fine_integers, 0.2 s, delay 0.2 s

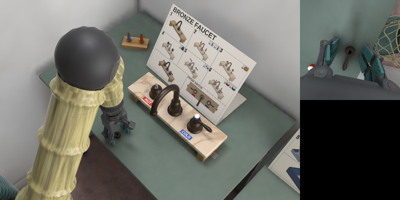R 524 -253 21, 0 0 -100, -87 50 0, 64. Camera -13 -563 1129, 54 18 -82, 29 -96 -1
52353,-25273,2118,15743,-27160,6,6437

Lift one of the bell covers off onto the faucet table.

55146,-26866,6837,18858,-25099,122,6437
